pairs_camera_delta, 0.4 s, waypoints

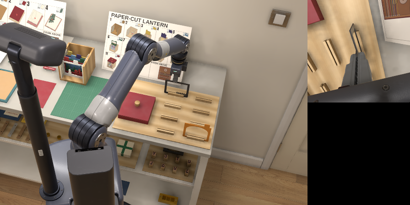R 105 -112 2051, -5 65 76, 23 -73 64, 1. Base. Camera 1583, 5 -66 -75

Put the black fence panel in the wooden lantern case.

position x=-1 y=+0 z=+0 rotation rx=+0.1 ry=+0.0 rz=+0.0 grip=-1 | base forward=+0 left=+0 turn_left=+0.0
